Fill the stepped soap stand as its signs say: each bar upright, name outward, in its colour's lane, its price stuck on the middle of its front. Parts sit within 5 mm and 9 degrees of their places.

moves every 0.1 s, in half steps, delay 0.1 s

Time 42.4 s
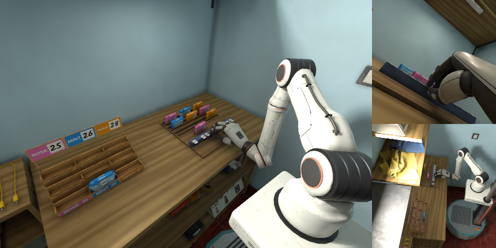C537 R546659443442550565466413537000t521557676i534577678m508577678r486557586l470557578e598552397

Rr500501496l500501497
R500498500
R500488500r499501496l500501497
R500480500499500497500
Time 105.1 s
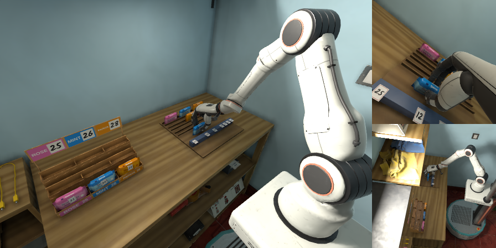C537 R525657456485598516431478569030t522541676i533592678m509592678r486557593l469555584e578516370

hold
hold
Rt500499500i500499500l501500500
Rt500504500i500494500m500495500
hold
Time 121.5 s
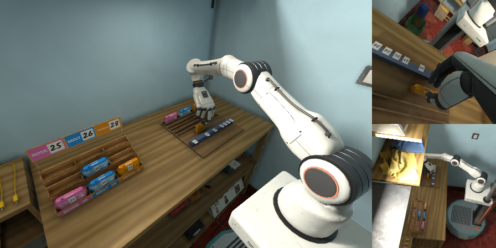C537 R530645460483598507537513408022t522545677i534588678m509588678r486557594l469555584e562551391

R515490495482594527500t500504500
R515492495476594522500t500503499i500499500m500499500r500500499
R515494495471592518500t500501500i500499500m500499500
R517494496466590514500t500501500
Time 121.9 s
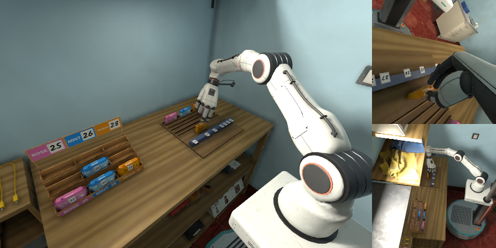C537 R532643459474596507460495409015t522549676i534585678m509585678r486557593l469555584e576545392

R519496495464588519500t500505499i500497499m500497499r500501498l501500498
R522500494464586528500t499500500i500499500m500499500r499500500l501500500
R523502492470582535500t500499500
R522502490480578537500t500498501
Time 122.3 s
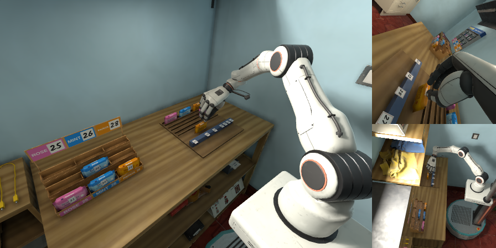C537 R535643458460592504421468447012t521550676i534583678m509583678r486557593l470555584e590538390

R519502486490576535500r500500501
R517504485495574528500
R518506484497572523500
R521510481492570525500
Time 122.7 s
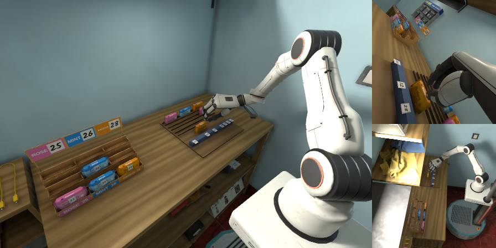C537 R538643457449582525415448497013t521549677i534583678m509583678r486557594l470555584e597526382

R526514480488568530500
R529520482488566530500
R532524481490560528500
R532528481496552526500
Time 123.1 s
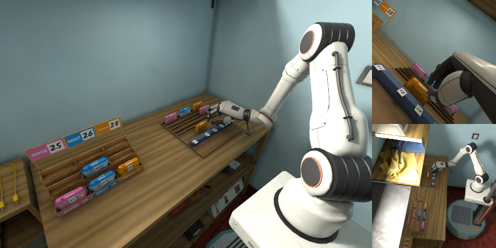C537 R544646455449574543437433540013t521549677i534583678m509583678r486557594l470555584e599524380

R525526487499540519500
R515518489500526511500
R507508494
hold
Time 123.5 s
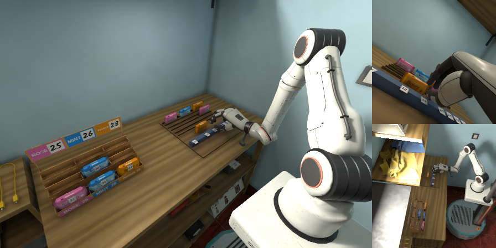C537 R549650453452570553453428551013t522549677i534583678m509583678r486557594l470555584e598528383

hold
R499498497500500500500
hold
hold
hold
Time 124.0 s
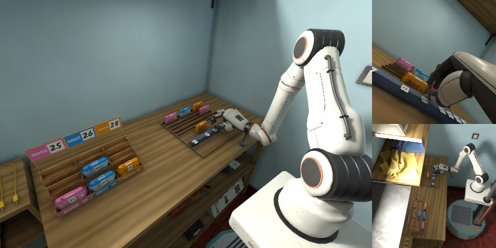C537 R548650453452570553453428551013t521549677i534583678m509583678r486557594l470555584e598528383

R509502489505500504500
R520506478510500508500
R528514468516500513500
R529524467520500519500
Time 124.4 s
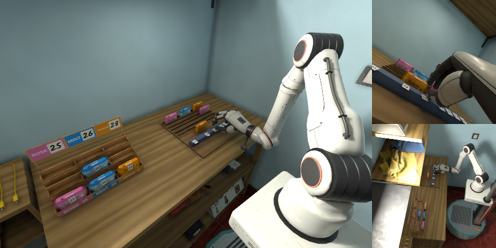C537 R552651449449563558457423546013t522549677i534583678m509583678r486557594l470555584e602533387

R521534476518498518500
R509536489515498515500
R499530497510500508500
R495520502505502504500
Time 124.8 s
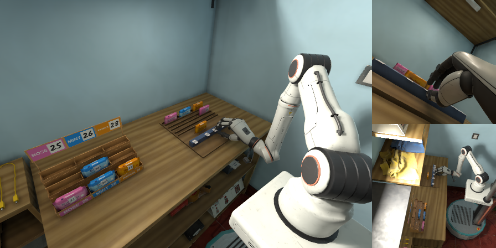C537 R554657447442551564466414537013t522549677i534583678m509583678r486557594l470555584e606550396

R490510509
R489504511
R491500505
R497498501
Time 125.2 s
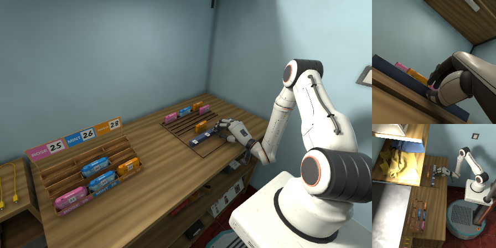C537 R552659449442550565466413537013t522549677i534583678m509583678r486557594l470555584e604552397

hold
Rt500504500i500497500m500498500
Rt500506500i500495500m500496500
Rt500506500i500495500m500495500
Rt500505500i500495500m500495500
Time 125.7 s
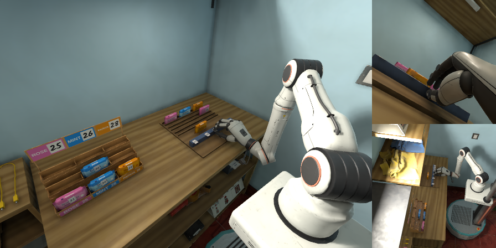C537 R552659449442550565466413537004t522554677i534579678m509580678r486557594l470555584e604552397

Rt500500499i500495500m500495500
Ri500495500m500495500
Rt500505498i499498499m500500499r500500499
Rt500511498i499498499m500500499r500501497l500500498
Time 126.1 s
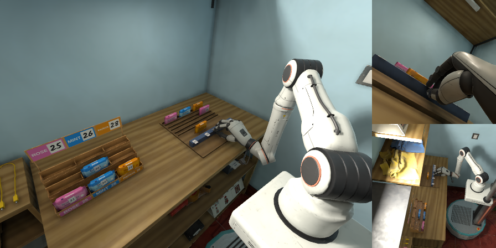C537 R552659449442550565466413537001t522553677i534575679m509575678r486557594l470555584e604552397

R501500498t501514496i499497498m500499498r500500496l501500496
Rt501511497m499496498r500500496l501501496
Rt501508497i499494497m499495497r500500496l501501496
Rt501507498r500500496l501501496
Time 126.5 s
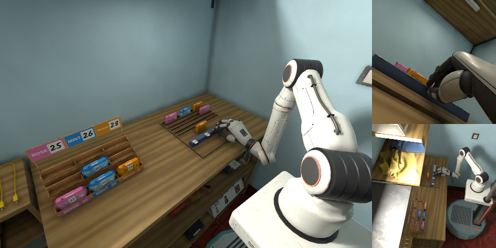C537 R552659449442550565466413537000t522558676i534577679m509578678r486557589l470556580e604552397

Rm500495498r500501496
Ri498494498r500501496l500501497
Rr500501496l500501497
R499498497
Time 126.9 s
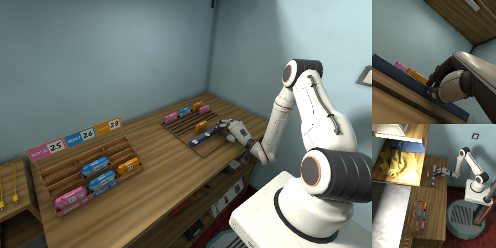C537 R552659449442550565467413537000t522558676i534577678m509577677r486558584l470557576e604552397

R499490497498498499500r500501497l500501497
R499480497
R498472499497500497500r499502498l500501498
R493466501497502497500t500506498i499496499m500497499
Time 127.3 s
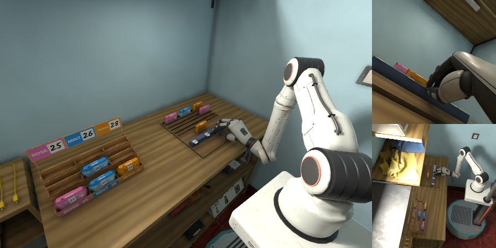C537 R552656449442551564466414538000t522559676i533576678m509576677r486559581l469559573e604547395

R472458510497500497500t500502500i500499500m500499500r500500501l500500501
R453452519495500496500t500499500i500501500m500501500r501499501
R445456523495500496500t500498500i500502500m500501500
R448464520497500497500t500498500i500503500m500502500
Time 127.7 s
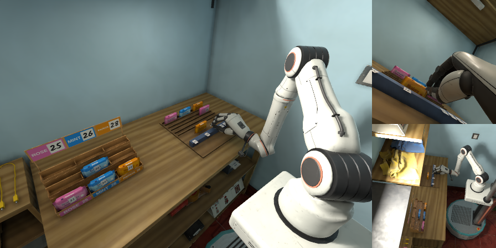C537 R545647452444554563464416540000t522558676i533577678m509578678r487559581l469559573e595536389

R450472520497502497500t500497500i500503500m500503500
R450476520497502497500t500493500i500506500m500506500r500499502l501499501
R454482518497502497500t500486500i500511500m500511500r500497504l500500504
R462486514499504497500t500478500i500514500m500515500r499499508l501498507
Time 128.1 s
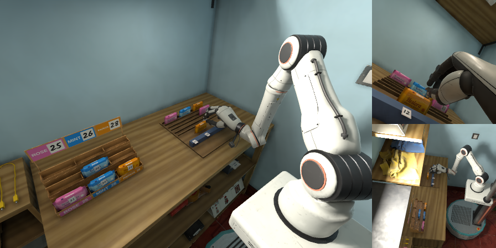C537 R534642457446558561462418543009t522552676i533582678m509582678r487558582l469558574e587531385

R480492507t500480499i500511500m500510500r499500507l500499504
R496496500500500500500t500486499m500505500r499500504l500499503
Rr500500503l500500502
Rt500498500r500500503
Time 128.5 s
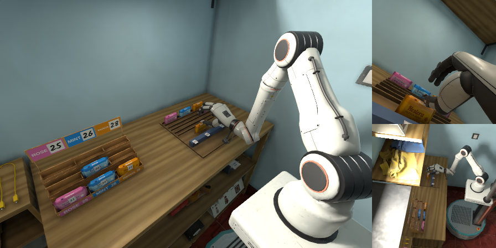C537 R530641459447559561461419544044t521529675i533595678m509595678r486557590l469557581e584530384

Rt500502500l501500502
Rt500504501r500500502l501500502
R501502498t500505501
R501512498495500496500t500505501l500499502
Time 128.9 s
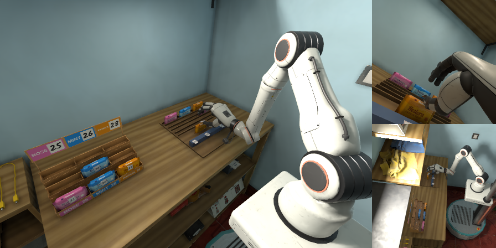C537 R530641459447559561461419544042t521531676i533595678m509595678r486557593l470557583e584530384

R499520497490500492500t500505500
R499522497488500488500t500504500
R499520497486500486500t499503500
R500516500483500484500l501500500
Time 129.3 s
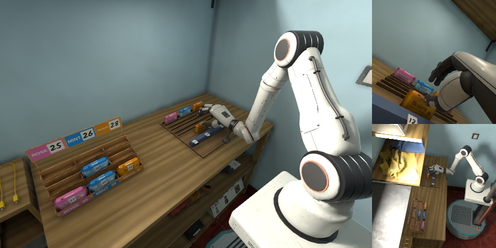C537 R530647458451566557456425550037t522537676i533595678m509595678r486557594l469556584e584528383

R499512502479500483500t499502500
R497512503476500479500
R494512504473500476500
R493512506470502474500t500500501
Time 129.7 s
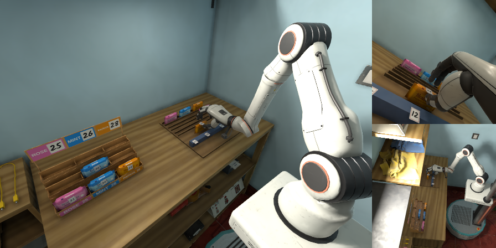C537 R530651459461581544447441561035t521539676i533595678m509595678r486557594l470556584e583521376

R492512508466502473500
R492512510467500471500t501499500
R492514510467498469500t501499500
R492512510473500471500
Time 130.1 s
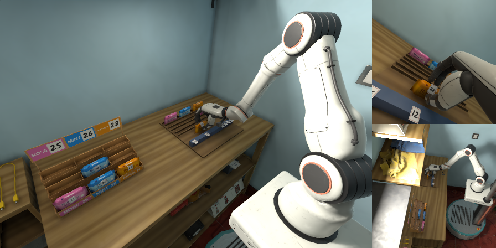C537 R528656460481596519436474572035t521539677i533595678m509595678r486557594l470556584e580517371

R494512508479500478500t500501500i500499500m500499500
R493512506483500484500i500495500m500496500
R497510507486500486500
R498508506491500490500i500495500m500495500
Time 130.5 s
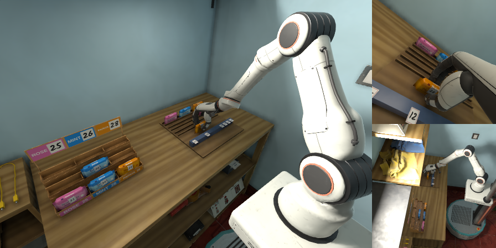C537 R527659461494600506434492575032t521539677i533592678m509592678r486557594l470556584e576519372

R497508503494500493500i500495500m500495500
R497510501496500494500i500495500m500495500
R499510502495500496500i500495500m500495500
Ri500495500m500495500
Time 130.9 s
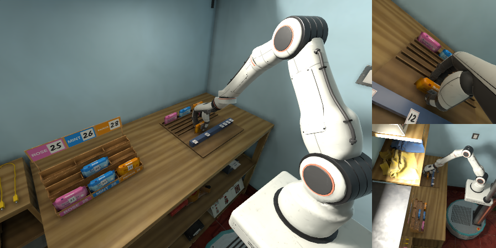C537 R527662461500600500434500575025t521539677i533585678m509586678r486557594l470556584e575521374

Ri500495500m500495500
Ri500495500m500495500
Ri500495500m500495500
R501500498i500494500m500499500
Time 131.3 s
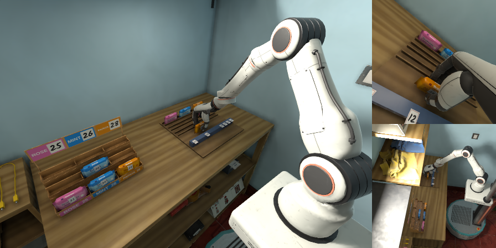C537 R527662461500600500434500575020t521539677i534580678m509581678r486557594l470556584e575521374

Rt500507498i500499499m500500499
Rt501512498i499499499m500499499r500501497l500500498
Rt501515497i499497498m500496498r500500496l501500496
Rt501512498i499495498m499495498r500500496
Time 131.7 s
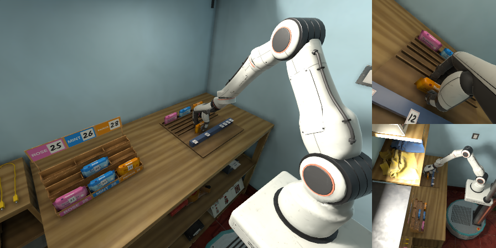C537 R527662461500600500434500575018t521541677i534580678m509581678r486557591l470556582e575521374

Rm499494498r500500496l501501496
Ri499494498r500500496l501501496
Rr500501496
R501502498r500501496l500501497
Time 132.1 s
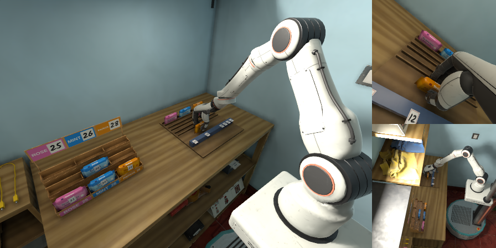C537 R527663461500600500434500575018t521541677i534580678m509580678r486557586l470557577e575521374

Rr500501496l500501497
R501504498t501510498i499495498m500496498
Rt500504499i500498499m500498499r500500501l500499500
R503506499t500499500i500501500m500501500r500500503l500499502
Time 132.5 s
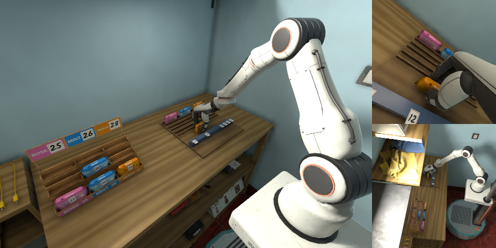C537 R527663462500600500434500575018t521541677i534579678m509580678r487558583l470558575e575521374

Rt500499500i500502500
Rt500499500i500502500m500502500r500500501l501500501
R503492497502500501500t500497500i500502500m500503500
R504480495504500502500t500495500i500505500m500505500l501500501
